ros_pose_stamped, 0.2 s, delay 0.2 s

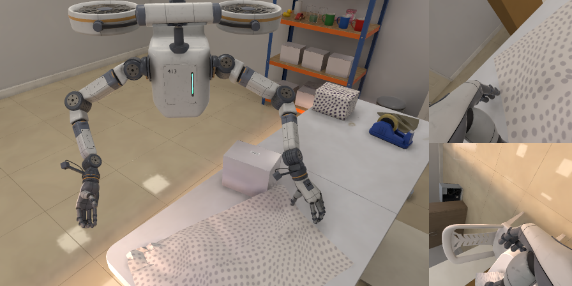R 502 -335 843, 90 44 6, 29 -49 -82, 70, tips 15 5 124, 21 89 126, 4 89 125, -13 90 122, -28 92 108. L 484 458 777, 0 2 -100, -84 -54 -1, 96, tips 16 9 124, 21 -106 124, 4 -107 125, -13 -107 122, -28 -103 103. Camera 1320 14 1694, -82 9 -57, 9 100 2
right_pose: {position: {x: 0.5019, y: -0.3349, z: 0.8430}, orientation: {x: -0.664, y: 0.173, z: -0.550, w: 0.476}}
right_gripper: {position: 0.0696}
right_thumb: {thumb_x: 0.0147, thumb_y: 0.0046, thumb_z: 0.1244}
right_index: {index_x: 0.0211, index_y: 0.0892, index_z: 0.1255}
right_middle: {middle_x: 0.0038, middle_y: 0.0891, middle_z: 0.1253}
right_ring: {ring_x: -0.0126, ring_y: 0.0901, ring_z: 0.1219}
right_little: {little_x: -0.0278, little_y: 0.0919, little_z: 0.1083}
left_pose: {position: {x: 0.4841, y: 0.4577, z: 0.7770}, orientation: {x: -0.878, y: 0.479, z: 0.004, w: 0.011}}
left_gripper: {position: 0.0960}
left_thumb: {thumb_x: 0.0161, thumb_y: 0.0092, thumb_z: 0.1235}
left_index: {index_x: 0.0210, index_y: -0.1057, index_z: 0.1242}
left_middle: {middle_x: 0.0040, middle_y: -0.1068, middle_z: 0.1247}
left_ring: {ring_x: -0.0126, ring_y: -0.1068, ring_z: 0.1220}
left_little: {little_x: -0.0278, little_y: -0.1031, little_z: 0.1029}

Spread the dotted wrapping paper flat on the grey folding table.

right_pose: {position: {x: 0.5019, y: -0.3348, z: 0.8429}, orientation: {x: -0.664, y: 0.173, z: -0.550, w: 0.476}}
right_gripper: {position: 0.0699}
right_thumb: {thumb_x: 0.0147, thumb_y: 0.0049, thumb_z: 0.1244}
right_index: {index_x: 0.0210, index_y: 0.0888, index_z: 0.1255}
right_middle: {middle_x: 0.0039, middle_y: 0.0886, middle_z: 0.1253}
right_ring: {ring_x: -0.0125, ring_y: 0.0894, ring_z: 0.1215}
right_little: {little_x: -0.0277, little_y: 0.0920, little_z: 0.1083}
left_pose: {position: {x: 0.5078, y: 0.3984, z: 0.8010}, orientation: {x: -0.850, y: 0.527, z: 0.004, w: 0.005}}
left_gripper: {position: 0.0957}
left_thumb: {thumb_x: 0.0152, thumb_y: 0.0121, thumb_z: 0.1235}
left_index: {index_x: 0.0209, index_y: -0.1059, index_z: 0.1244}
left_middle: {middle_x: 0.0037, middle_y: -0.1062, middle_z: 0.1252}
left_ring: {ring_x: -0.0126, ring_y: -0.1062, ring_z: 0.1220}
left_little: {little_x: -0.0281, little_y: -0.1042, little_z: 0.1019}
